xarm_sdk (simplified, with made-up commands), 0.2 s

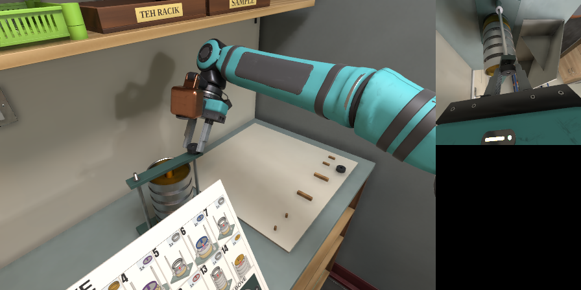R 735 193 1054, -30 54 -79, -87 -49 0, 30. Base. Camera 252 413 1407, 71 -43 -56, -54 -84 -3
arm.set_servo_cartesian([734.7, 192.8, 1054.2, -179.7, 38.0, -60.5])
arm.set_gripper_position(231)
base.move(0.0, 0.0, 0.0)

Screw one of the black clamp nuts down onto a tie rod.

arm.set_servo_cartesian([734.3, 192.5, 1055.0, -179.8, 38.0, -64.3])
arm.set_gripper_position(161)
